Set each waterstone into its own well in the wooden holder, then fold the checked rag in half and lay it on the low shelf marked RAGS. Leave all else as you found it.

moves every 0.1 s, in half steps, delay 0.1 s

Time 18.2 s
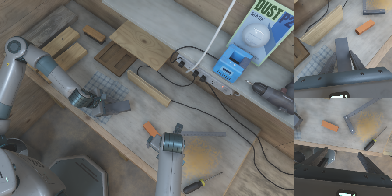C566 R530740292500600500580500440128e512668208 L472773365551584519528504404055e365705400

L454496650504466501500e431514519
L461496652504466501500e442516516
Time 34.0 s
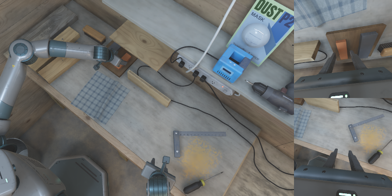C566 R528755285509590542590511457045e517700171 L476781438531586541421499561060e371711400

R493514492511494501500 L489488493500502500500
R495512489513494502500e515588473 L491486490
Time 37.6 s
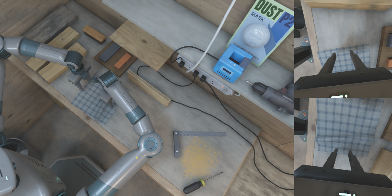C566 R469786370501600499553500585045e516731301 L427785396500600500552500585060e342708404

hold
hold
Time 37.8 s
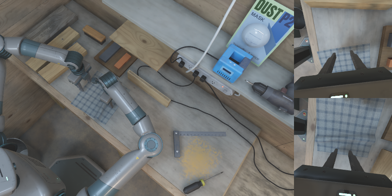C566 R469786370501600500552500586045e516731301 L426785396500600500552500585060e342708404

hold
hold
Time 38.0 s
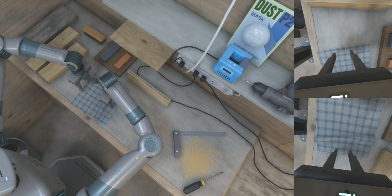C566 R469786370500600500552500586045e516732301 L426785396500600500552501585060e342708404

R501496496 L503498495
L505498494
R501496496
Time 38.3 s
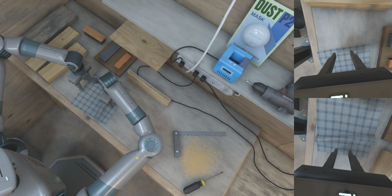C566 R469786370500600500552500586045e516731301 L427785396500600500552501585060e343708404

hold
hold
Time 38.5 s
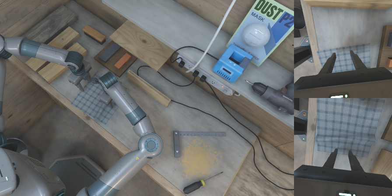C566 R469785370500600500552500586045e516731301 L427785396500600500552501585060e343708404

R501518498 L499518498500500500486
R501536498 L499536498
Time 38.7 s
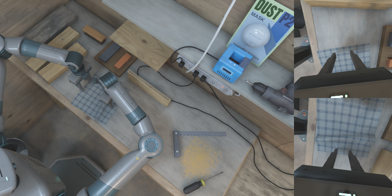C566 R469785370500600500552500586045e516732301 L427785396500600500552500585059e343709404

R501544498 L499544498
R499534498 L501534498
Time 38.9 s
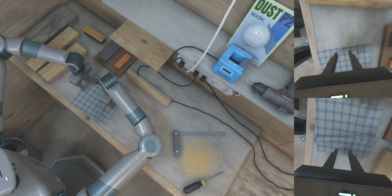C566 R469789370500600500552500586045e517735301 L427789396500600499552501585046e343711405

R499524498 L499524496
R499516496 L499516496
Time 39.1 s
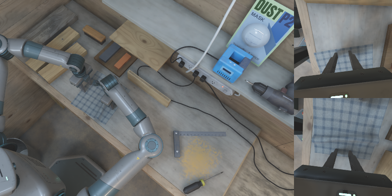C566 R469793370500600500552500586045e517736301 L427793396500600499552501585046e344713405

R499510496 L499510498
hold
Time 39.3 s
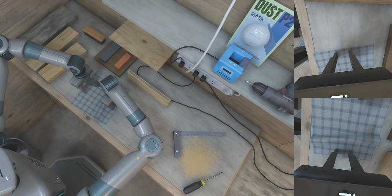C566 R469794370500600500552500586045e517737300 L427794396500600499552501585046e344713405

hold
hold
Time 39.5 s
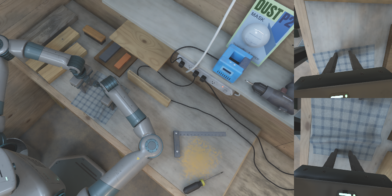C566 R469794370500600500552500585045e517737301 L427794396500600500552500585045e344713405

R499502498500500500494 L499502498500500500494
hold
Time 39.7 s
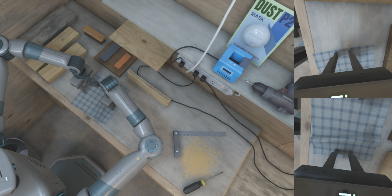C566 R469794370500600500552500585041e517737301 L427794396500600500552500585041e344713405

R499502498500500500494 L499502498500500500494
hold
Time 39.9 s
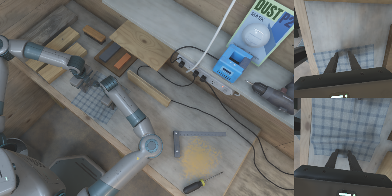C566 R469794370501600500552500585035e517737301 L427794396500600500552500585036e344713405

R499502498500500500494 L499502498500500500494
hold
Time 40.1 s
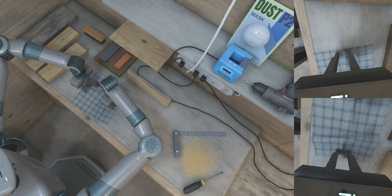C566 R469794370501600500552500585030e517737301 L427794396500600500552500585030e344713405

R501502498500500500494 L499502498500500500494
hold
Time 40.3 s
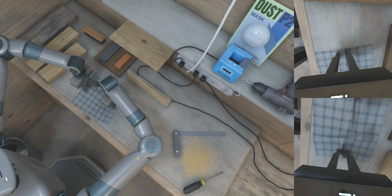C566 R469794370501600500552500585024e517737301 L427794396500600500552500585024e344713405

R501502498500500500494 L499502498500500500494
hold
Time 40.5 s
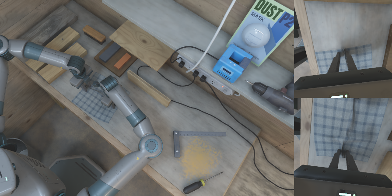C566 R469794370501600500552500586018e517737301 L427794396500600500552500585018e344713405

R499502498500500500494 L499502498500500500494
hold
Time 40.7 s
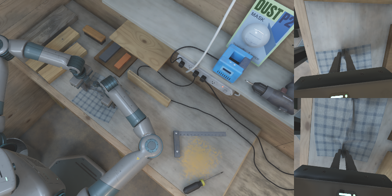C566 R469794370501600500552500586012e517737301 L427794396500600500552500585012e344713405

R499502498500500500496 L499502498500500500496
hold
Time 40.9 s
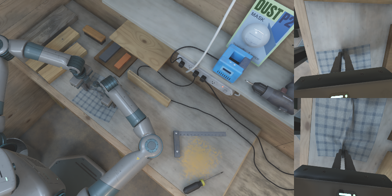C566 R469794370501600500552500586007e517737301 L427794396500600500552500585007e344713405

R499502498501500502497 L499502498500500500497
hold
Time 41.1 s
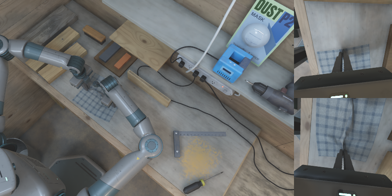C566 R469794370501600500552500586003e517737301 L427794396500600500552500585003e344713405

hold
hold
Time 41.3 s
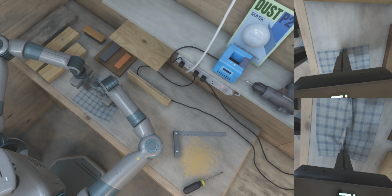C566 R469794370500600500552500585003e517737300 L427794396500600500552500585003e344713405

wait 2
R501470496500500500490 L499470498500500500490e501482496
R503438495 L498438499
R505406494 L496404499
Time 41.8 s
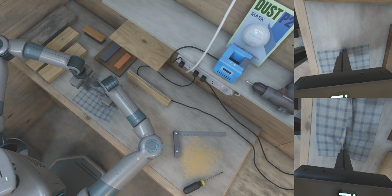C566 R469792370500600500552500586003e517735300 L427792396500600500552500585003e343710405

R504394493e493422496 L494394500
R508390498501502498500e488402493 L497390505502500499500
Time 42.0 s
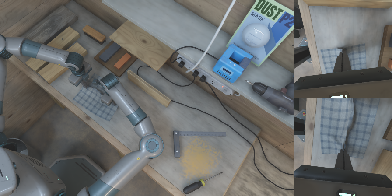C566 R470783370500600500552500585003e516729300 L427783396500600500552500585003e342706403

R516390504507502496500e490408488 L506392513507500496500
R531394518515502489500e495430483 L523394526516502491500
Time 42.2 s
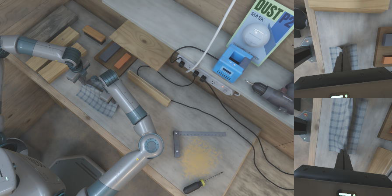C566 R470774370501600501552499585003e515719299 L426774397501600501552499585003e341702402

R545400532526502484500e498442480 L540400542526504484500
R563410550539506476500e504448474 L563410560539506477500
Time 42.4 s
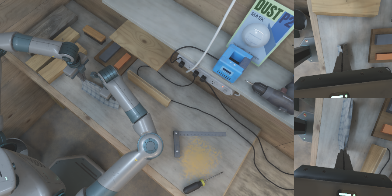C566 R473764372504600506553493585003e515714297 L429764400504600506553493585003e341698400

R576420562547508469500 L577420575549506470500
R585430572554508465500 L589428586554506465500
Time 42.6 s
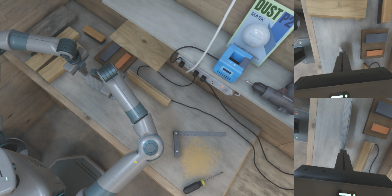C566 R479756377511598518553479582003e516709294 L434756405511598517553479582003e342694398

R588436575557508461500 L595434590557508461500e510488493
R589436577557508460500 L597436591557508460500e511496496
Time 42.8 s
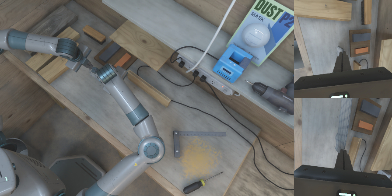C566 R486750383522592533552460576003e517707291 L442750413522592532551461576003e343693398

R589438577555508460500e514510485 L595438590557508460500e515504502
R584446577548506464500 L590446587550506464500e521516508
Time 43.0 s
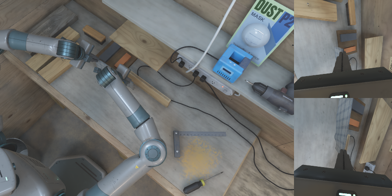C566 R494745391534582547548442566003e518707290 L451745421534582547547443567003e344692397

R580460576539506471500 L582460584541506471500e528524510
R572478572527504479500 L572478578528504481500e536526510
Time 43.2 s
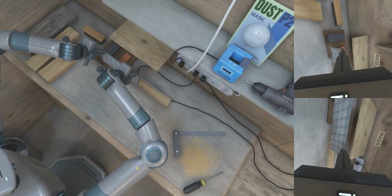C566 R501740398542570557542429556003e519708290 L459740429543570557542429557003e346694398

R563490569517502486500 L562490573517502488500e542526508
R555500565 L555500569e549528508
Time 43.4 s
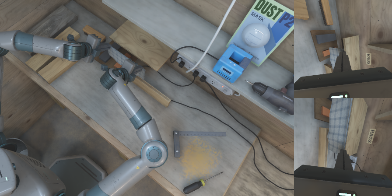C566 R508738404547563561539423550003e519710291 L466738436547563561539423550003e350696399

R553506563 L552506566505500496500e552530507
R553510563 L550510566e556528504
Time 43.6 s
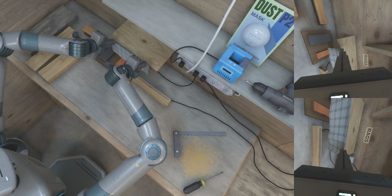C566 R513738410548562563537421549003e517711294 L471738443548562563538421549003e354698399

R553512563 L550510566e559526501
R550510560 L547510563
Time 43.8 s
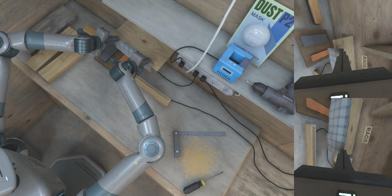C566 R517739416548562563537421549003e515713297 L475739448548561563537421548003e359700399

R544508554 L542508556
R540506548 L536508550
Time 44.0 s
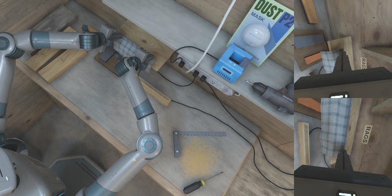C566 R522740422548562563537421549003e513714300 L480740454548561563537421548003e364701399

R537506545 L533506546
R536506543 L533506546
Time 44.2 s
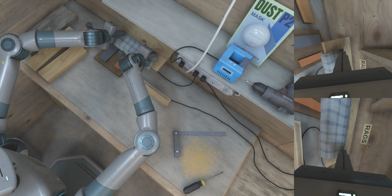C566 R525740427548561563537421549003e510715303 L483740459548561563537421548003e368703399

R536506543 L535506546
R536506541 L534504544
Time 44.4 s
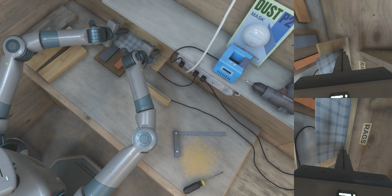C566 R528741431548561563537421549003e507716306 L486741463548561563537421548003e372705398

R533506538 L529506541
R522506525 L519504528
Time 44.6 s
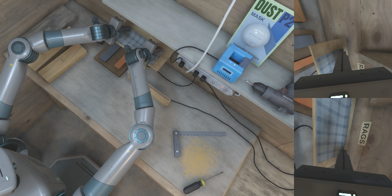C566 R532741435548561563537421549003e504717309 L490741467548561563537421548003e377707397

L508502512
hold
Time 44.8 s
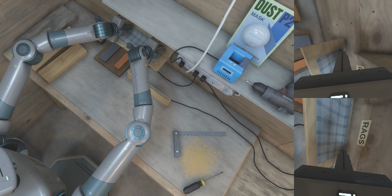C566 R534742437548561563537421549003e502718311 L492742470548561563537421548003e379708397

hold
hold
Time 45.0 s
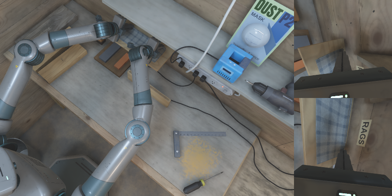C566 R534742438548561563537421549003e502718311 L492742470549561563537420548003e379708397

R501500496502500499513 L498500499500500500513
hold
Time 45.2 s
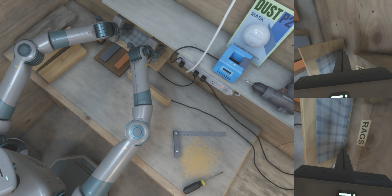C566 R534742437548561563537421548003e502718311 L492742470549561563537420548005e379708397

hold
hold
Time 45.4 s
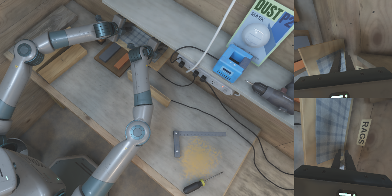C566 R534742437548560563537420548016e503718310 L492742470549561563537421548016e379708397

hold
hold
hold
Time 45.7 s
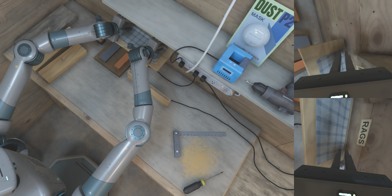C566 R534742437548560563537420548016e503718310 L492742470549561563537421548016e379708397

hold
R495498497
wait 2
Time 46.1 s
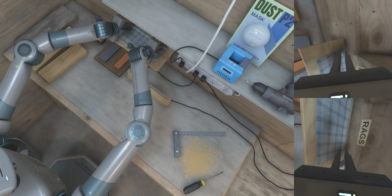C566 R533742437548560563537420548016e503718311 L492742470549561563537421548016e379708397

hold
R485482479 L485482479
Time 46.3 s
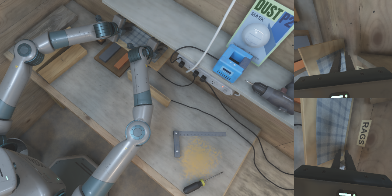C566 R533742438548560563537420548016e503718311 L492742470549561563537421548016e379708397

R471466459e521474475 L471466459
R453454435500500500500e535466458 L451454436
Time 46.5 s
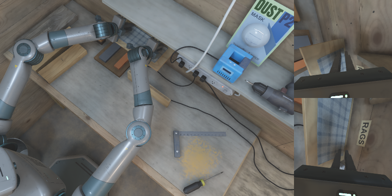C566 R532740435548560563537420548016e505716308 L490740468549561563537420548016e376706397

R439456418 L439454418
R427464405 L427462405e420454504
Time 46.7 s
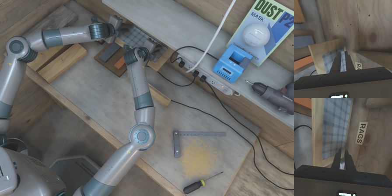C566 R526736428549560563536420548016e509712303 L485736461549560563537420548016e369702398

R420470397 L420470397
R416472390 L416474390
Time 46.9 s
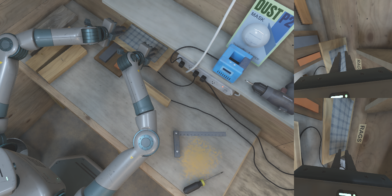C566 R519733420549560564536420547016e513710297 L478733452549560563537420547016e360697398

R416474390 L416474390
R423476400 L425476400
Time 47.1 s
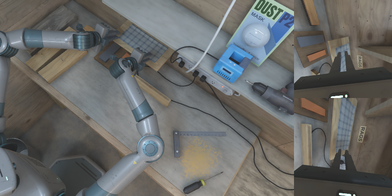C566 R512730410549560564536420547016e517707292 L470731442549560563537420547016e352694398

R436482415e511474469 L436480415e449474491
R460488445 L460488445
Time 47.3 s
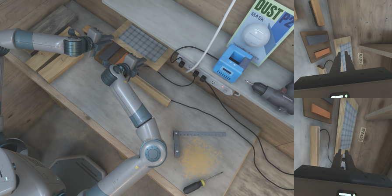C566 R506729402549560564536420547016e518705289 L464729434549560563536420547016e346692397

hold
hold
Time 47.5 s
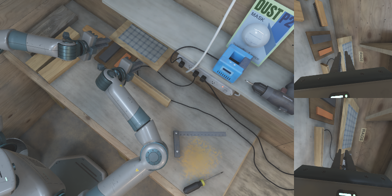C566 R503728398549560564536420548016e519704287 L461728431549560563537420548016e344690396

hold
hold
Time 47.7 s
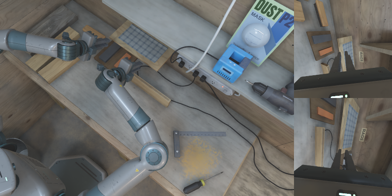C566 R504728399548560563537420548016e519704287 L462728431549561563537420548016e344690396

R499496496500500500540 L499498496500500500540
R498496494500500500540 L498496494500500500540
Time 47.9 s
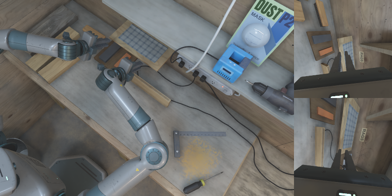C566 R504728399548560563537420548017e519703287 L462728431549561563537420548030e344690396

R499498496500500500540 L499498496500500500540
R499498498500500500532 L499498498500500500524
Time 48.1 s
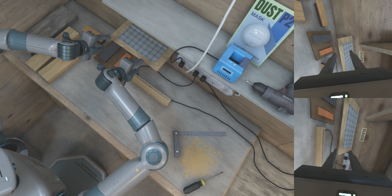C566 R504728399548561563537420548056e519703287 L462728431549561563537421548060e344690396

hold
R499498498
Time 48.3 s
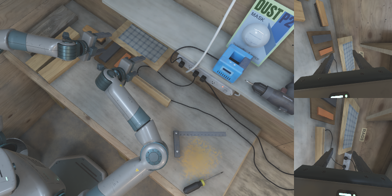C566 R504728399548561563537420548080e519703287 L462728431549561563537421548080e344690396

hold
hold
